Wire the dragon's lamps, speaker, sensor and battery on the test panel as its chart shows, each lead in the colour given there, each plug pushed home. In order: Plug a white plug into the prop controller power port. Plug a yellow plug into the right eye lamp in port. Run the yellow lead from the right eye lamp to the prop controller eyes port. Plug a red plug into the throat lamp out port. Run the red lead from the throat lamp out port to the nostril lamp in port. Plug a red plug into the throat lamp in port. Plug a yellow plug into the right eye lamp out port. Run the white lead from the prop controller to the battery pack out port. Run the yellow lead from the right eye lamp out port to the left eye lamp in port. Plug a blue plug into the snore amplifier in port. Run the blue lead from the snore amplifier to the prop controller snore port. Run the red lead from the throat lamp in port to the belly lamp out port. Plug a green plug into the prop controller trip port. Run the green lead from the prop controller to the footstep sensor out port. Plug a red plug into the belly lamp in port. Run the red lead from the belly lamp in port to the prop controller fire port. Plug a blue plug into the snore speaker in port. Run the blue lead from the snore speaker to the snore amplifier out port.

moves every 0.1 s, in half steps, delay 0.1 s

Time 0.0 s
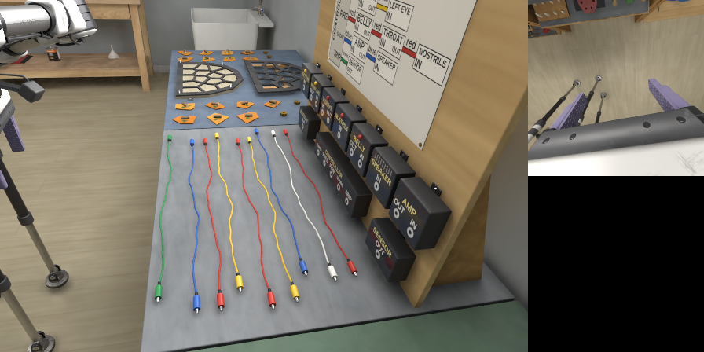C536 R389592374500600500530500404110e387548463

hold
B501499500
B503495499
B507490498
B511484497
B515480496
B518475495
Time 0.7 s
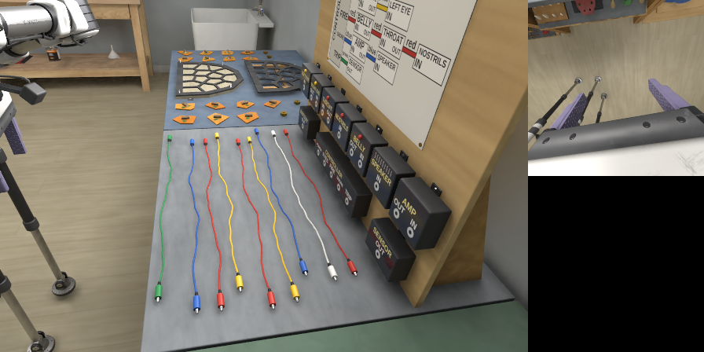C536 R392592370500600500529500404110e391548460

B522471494
B524466494
B527463493
B528460492
B530458491
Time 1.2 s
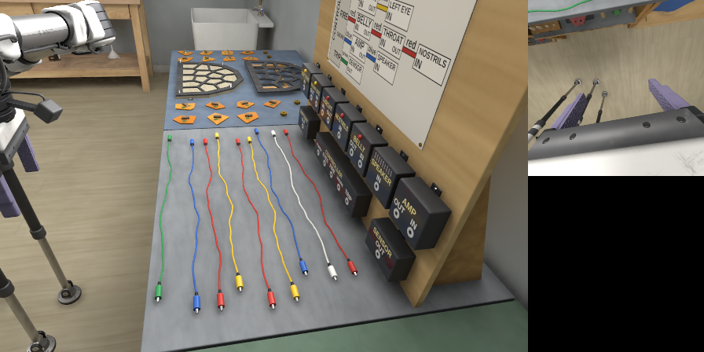C536 R405592356500600500527500404110e406548445

B531456491
B533455491
B533454491
B533454492
B532455492
